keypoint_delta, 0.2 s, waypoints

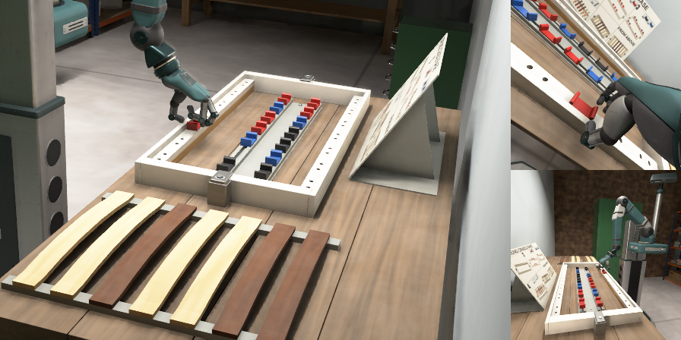R -106 603 1606, -1 100 2, 96 2 -29, 25, tips 17 19 106, 17 73 108, 6 44 70. Base. Camera 649, 3 40 92, 100 -7 0

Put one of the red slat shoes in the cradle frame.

R496488506505501496497500500t500501500i500499500m500499504 B500500500
